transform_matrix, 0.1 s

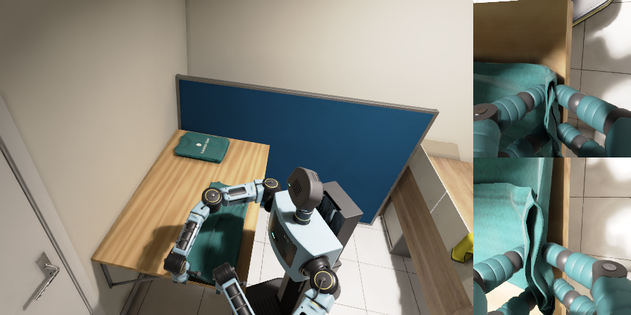R 514 -93 40, -16 -28 -95, 47 82 -32, 0, tips 18 -18 130, 19 -2 129, -19 6 132, -19 -10 132. L 350 0 41, -16 -28 -95, 47 82 -32, 1, tips 19 8 130, 19 -9 131, -19 -5 131, -19 11 130. Base. Camera 601 580 1259, -30 -72 -62, -94 33 8
right matrix: -0.865 0.475 -0.162 0.514 0.501 0.819 -0.278 -0.093 0.001 -0.322 -0.947 0.040; gripper: 0.000; thumb: 0.018 -0.018 0.130; index: 0.019 -0.002 0.129; middle: -0.019 0.006 0.132; ring: -0.019 -0.010 0.132
left matrix: -0.865 0.475 -0.161 0.350 0.501 0.819 -0.280 0.000 -0.001 -0.323 -0.946 0.041; gripper: 0.001; thumb: 0.019 0.008 0.130; index: 0.019 -0.009 0.131; middle: -0.019 -0.005 0.131; ring: -0.019 0.011 0.130
base: 0.000 0.000 0.000

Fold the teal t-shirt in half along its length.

right matrix: -0.865 0.484 -0.131 0.512 0.502 0.835 -0.227 -0.098 0.000 -0.262 -0.965 0.059; thumb: 0.019 0.009 0.115; index: 0.019 -0.038 0.096; middle: -0.019 -0.037 0.094; ring: -0.019 0.034 0.096
left matrix: -0.865 0.484 -0.132 0.347 0.502 0.835 -0.228 -0.006 0.000 -0.263 -0.965 0.059; gripper: 0.000; thumb: 0.019 -0.021 0.112; index: 0.019 0.031 0.098; middle: -0.019 0.034 0.096; ring: -0.019 -0.027 0.100
